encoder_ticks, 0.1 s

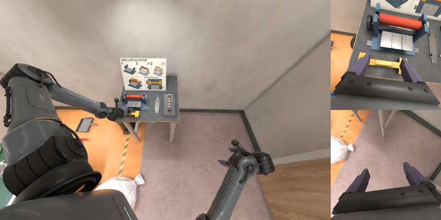R joints 24 -11 -8 82 45 -105 60, 554 -104 157, 6 32 -95, 100 -4 5, 94. L joints 4 96 -71 110 8 -41 -53, 295 621 97, 46 45 -77, 70 -71 0, 82. Torso joints 534. Base. Head 48 58. Camera 207 51 854, 36 40 -84, 74 -67 0
2322,1919,1960,2985,2555,854,2732,94,2099,3135,1240,3295,2136,1578,1443,82,534,0,0,2048,2591,2704

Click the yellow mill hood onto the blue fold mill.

2322,1919,1960,2985,2555,854,2732,94,2100,3130,1240,3296,2129,1566,1458,82,534,0,0,2048,2590,2704
